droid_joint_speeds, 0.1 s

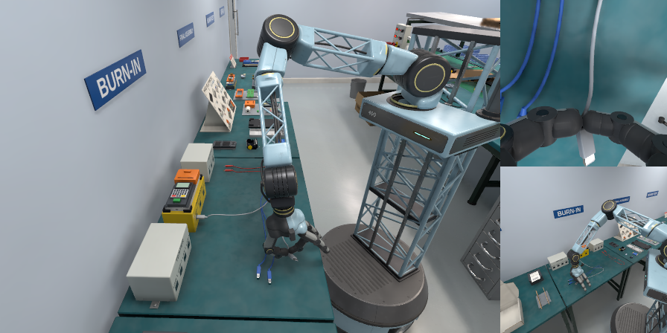R joints 28 74 53 106 -72 50 -105, 640 143 50, -12 8 -99, -97 21 13, 0, tips 0 -13 158, 30 110 168, 0 9 160, -30 110 168. Torso joints 658. Base. Camera 990 620 756, -35 -76 -55, -90 43 -2

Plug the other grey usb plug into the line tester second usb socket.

[0.09, 0.00, 0.12, -0.17, 0.27, 0.13, 0.33, 1.00, 0.000, 0.000, 0.000, 0.000, 0.000, 0.000, 0.000, 0.000, 0.000, 0.000, 0.000, 0.000, -0.018, 0.000, 0.000, 0.00]
